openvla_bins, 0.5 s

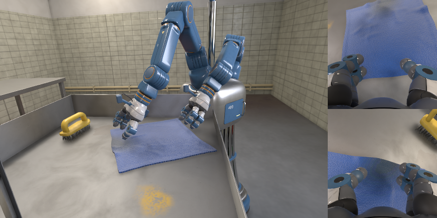R -147 70 697, -55 83 9, -43 -37 82, 59, tips 0 -41 116, 15 41 117, -16 41 117. L 91 38 750, -59 80 0, -25 -18 95, 67, tips 0 46 116, 15 -44 117, -15 -44 117. Camera 1275, -4 -95 -32

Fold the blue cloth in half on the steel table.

127 128 128 128 129 128 151 128 128 128 128 128 128 128 128 128 127 129 128 128 128 128 151 128 128 128 128 128 128 128 128 128
